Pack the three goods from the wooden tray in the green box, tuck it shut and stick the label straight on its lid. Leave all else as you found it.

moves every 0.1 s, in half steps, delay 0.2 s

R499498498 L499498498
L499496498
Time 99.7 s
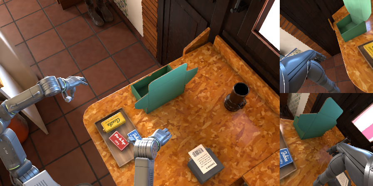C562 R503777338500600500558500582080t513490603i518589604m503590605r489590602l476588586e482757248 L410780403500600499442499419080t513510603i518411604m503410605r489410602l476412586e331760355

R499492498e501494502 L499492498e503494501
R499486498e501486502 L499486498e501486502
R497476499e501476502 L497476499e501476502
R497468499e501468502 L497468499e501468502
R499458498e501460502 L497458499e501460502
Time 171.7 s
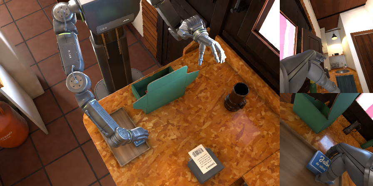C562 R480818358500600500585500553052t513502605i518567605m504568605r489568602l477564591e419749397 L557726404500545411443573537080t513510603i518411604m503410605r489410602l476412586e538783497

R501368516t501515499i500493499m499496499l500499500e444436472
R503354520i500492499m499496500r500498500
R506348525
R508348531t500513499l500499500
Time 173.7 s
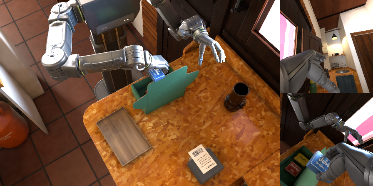C562 R506738408499600499587501549048t513505604i518565605m504566605r490566603l477563591e414703391 L557726404500545411443573537080t513510603i518411604m503410605r489410602l476412586e538783497

R543616576
R533630561e548556505
R525640549e542564505
R517648539e531568504
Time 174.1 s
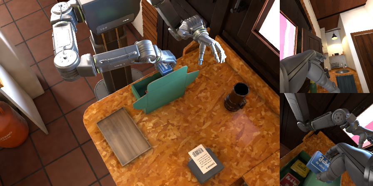C562 R513752419500600500587500549048t513505604i518565605m504566605r490566603l477563591e420707392 L557726404500545411443573537080t513510603i518411604m503410605r489410602l476412586e538783497

R511652528e532576508
R506650519e524578509
R502642512e523578511
R499624509
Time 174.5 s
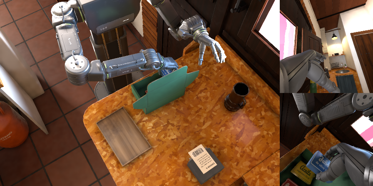C562 R517774425500600500587500549048t513505604i518565605m504566605r490566603l477563591e426717393 L557726404500545411443573537080t513510603i518411604m503410605r489410602l476412586e538783497

R497594505
R497560503
R496532501
hold
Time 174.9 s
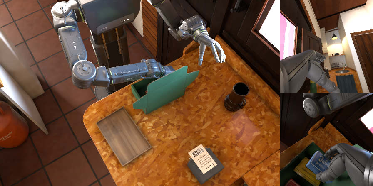C562 R518793426500600500587500549048t513505604i518565605m504566605r490566603l477563591e429728394 L557726404500545411443573537080t513510603i518411604m503410605r489410602l476412586e538783497

hold
hold
hold
R500508500500502500500
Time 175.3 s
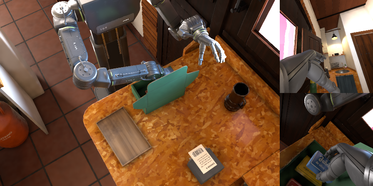C562 R518796426500600500587500549048t513505604i518565605m504566605r490566603l477563591e429731395 L557726404500545411443573537080t513510603i518411604m503410605r489410602l476412586e538783497

R500522500
R501548497500504500500
R501568497
R500576500e511544515
R499570503r499497499
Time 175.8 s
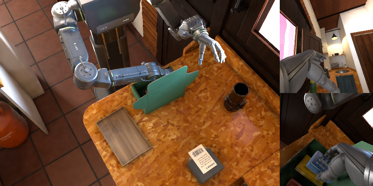C562 R518799426500600500588500548048t513505604i518565605m504566605r490566603l477563591e430733396 L557726404500545411443573537080t513510603i518411604m503410605r489410602l476412586e538783497

R496552501
R496532501
R496516501
Rt500511500i500495500m500498500r500499500
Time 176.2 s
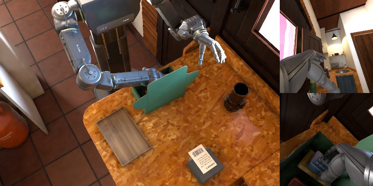C562 R518811426500600500588500547048t513505604i518565605m504566605r489566602l477563591e431739398 L557726404500545411443573537080t513510603i518411604m503410605r489410602l476412586e538783497

Rt500504500i500498500m500499500
Rt500499500i500501500m500501500r500501500l500501500
Rt500499500i500501500m500502500r500502500l500502500
Rt500498500i500502500m500502500r500503500l500503500
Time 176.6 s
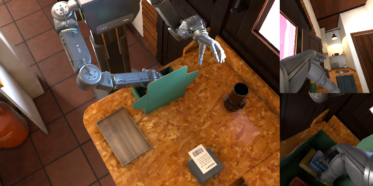C562 R518812426500600500588500547048t512505604i518565605m504566605r489566602l477563591e432740398 L556726404500545411443573537080t513510603i518411604m503410605r489410602l476412586e538783497

Rt500498500i500503500m500503500r500503500l500503500
Rt500495500i500508500m500507500r500507500l500507500
Rt500496500i500509500m500509500r500509500l500511500
Rt500499500m499507500r501507500l500511499
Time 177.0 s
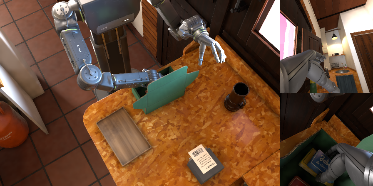C562 R518813426500600500588500547053t512502604i518567605m504568605r489568602l477565591e432741398 L557726404500545411443573537080t513510603i518411604m503410605r489410602l476412586e538783497

Rt500503500
hold
hold
hold
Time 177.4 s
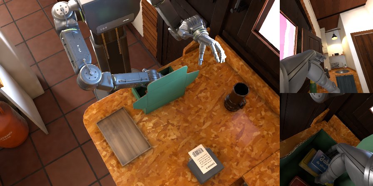C562 R518813426500600500588500547063t512500604i518576605m503577605r490577602l477577591e432741398 L557726404500545411443573537080t513510603i518411604m503410605r489410602l476412586e538783497

hold
R496488501
R496474501
R498450501
R498428501
R497412503e495446485
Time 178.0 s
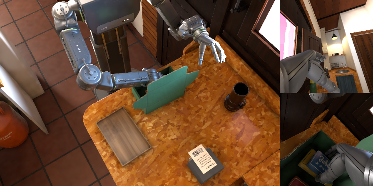C562 R518811426500600500588500547062t513502604i518576605m503577605r490577602l477576591e431740398 L557726404500545411443573537080t513510603i518411604m503410605r489410602l476412586e538783497

R496408501
R496422501
R497440503
R497464503
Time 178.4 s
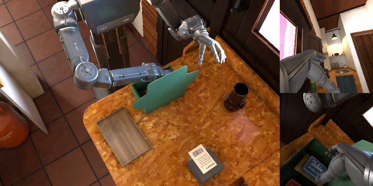C562 R518798426500600500588500547062t513502604i518576605m503577605r490577602l477576591e430732396 L557726404500545411443573537080t513510603i518411604m503410605r489410602l476412586e538783497

R498482501
R498492501
hold
hold
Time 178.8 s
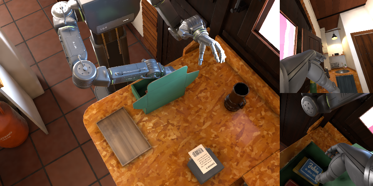C562 R518792426500600500588500547062t513502604i518576605m503577605r490577602l477576591e430728395 L557726404500545411443573537080t513510603i518411604m503410605r489410602l476412586e537783497

hold
B496499500
B485497501
B470494502
B456491503
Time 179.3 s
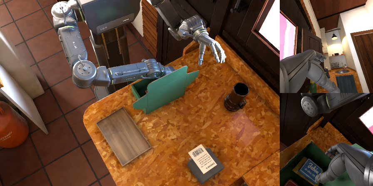C562 R518792426500600500588500547062t513502604i518576605m503577605r490577602l477576591e429728395 L557726404500545411442573537080t513510603i518411604m503410605r489410602l476412586e537783498

B447490504
B444489504
B449490504
B458492503
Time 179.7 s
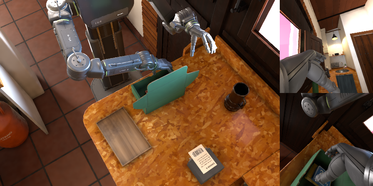C562 R509792441500600500588500548062t513502604i518576605m503577605r490577602l477576591e420728408 L547726419501545411442573536080t513510603i518411604m503410605r489410602l476412586e527783513

B472495502
hold
hold
hold
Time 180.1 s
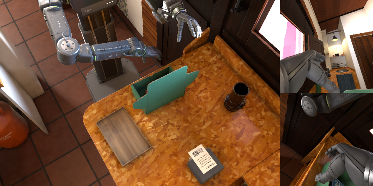C562 R498791457500600500587500548062t513502604i518576605m503577605r490577602l477576591e410728423 L536725436502545411442573536080t513510603i518411604m503410605r489410602l476412586e516783528

hold
hold
hold
hold
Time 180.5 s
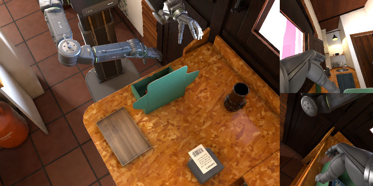C562 R499792455500600500587500548062t513502604i518576605m503577605r490577602l477576591e410728423 L538727434501545411442573536080t513510603i518411604m503410605r489410602l476412586e516783528

hold
hold
hold
hold
